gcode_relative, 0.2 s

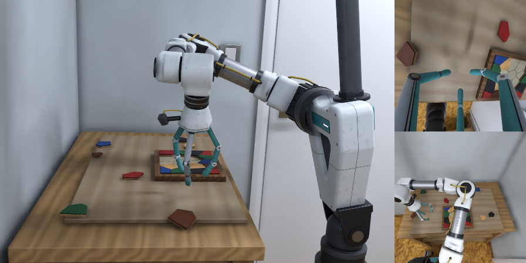R 428 -44 77, -1 -25 -97, -33 -91 24, 57, tips 0 -35 199, 30 18 200, -30 18 199. Base. Camera 549 1040 476, -12 -96 -25, -99 11 4

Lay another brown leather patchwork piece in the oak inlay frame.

G91 G1 X9.8 Y48.6 Z0.1 A-3.6 B-3.4 C-10.2 S56.9
